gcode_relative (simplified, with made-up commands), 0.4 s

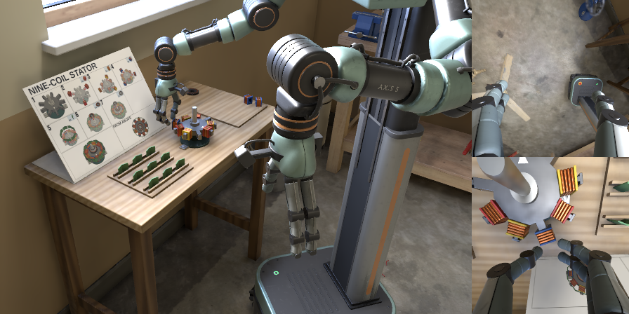R 498 -347 73, 0 2 -100, 74 67 1, 23, tips 0 -21 145, 12 20 147, -12 19 147. L 465 547 375, 0 0 -100, 0 -100 0, 126, tips 0 75 145, 12 -74 147, -12 -74 147. Base. Camera 711 1052 835, -26 -80 -54, -96 29 4

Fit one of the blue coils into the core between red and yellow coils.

T1 G91 G1 X-0.7 Y1.3 Z-0.4 A-0.9 B-0.2 C-2.2 S10.8
T1 M100 (thumb) 0.0 2.4 -1.5
T1 M100 (index) 0.0 -1.6 -0.9
T1 M100 (middle) 0.0 -2.0 -1.6
